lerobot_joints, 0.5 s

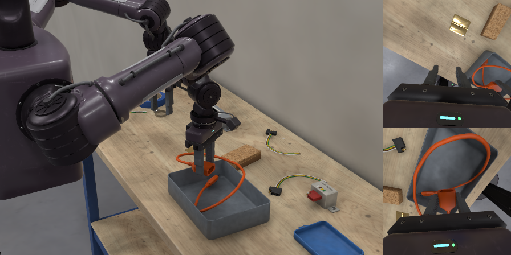R joints 111 -3 -124 84 -57 24 -125, 482 39 964, 0 -1 -100, -85 -53 1, 41. L joints 122 52 -125 106 -76 16 -13, 473 280 1035, 0 0 -100, 46 -89 0, 44. Torso joints 783. Base. Camera -119 -1087 1706, 40 80 -44, 89 -46 -2
{"right_j1.pos": 110.5, "right_j2.pos": -2.8, "right_j3.pos": -124.4, "right_j4.pos": 83.7, "right_j5.pos": -56.9, "right_j6.pos": 24.1, "right_j7.pos": -124.7, "right_grip.pos": 38, "left_j1.pos": 122.1, "left_j2.pos": 52.0, "left_j3.pos": -125.3, "left_j4.pos": 105.8, "left_j5.pos": -76.0, "left_j6.pos": 15.7, "left_j7.pos": -13.1, "left_grip.pos": 40, "t1.pos": 783.2, "forward.pos": 0.0, "left.pos": 0.0, "turn_left.pos": 0.0}

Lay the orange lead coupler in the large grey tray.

{"right_j1.pos": 106.8, "right_j2.pos": 0.9, "right_j3.pos": -128.3, "right_j4.pos": 85.3, "right_j5.pos": -53.2, "right_j6.pos": 19.4, "right_j7.pos": -126.7, "right_grip.pos": 29, "left_j1.pos": 122.1, "left_j2.pos": 51.9, "left_j3.pos": -125.3, "left_j4.pos": 105.8, "left_j5.pos": -76.1, "left_j6.pos": 15.7, "left_j7.pos": -13.1, "left_grip.pos": 40, "t1.pos": 783.3, "forward.pos": 0.0, "left.pos": 0.2, "turn_left.pos": 0.0}
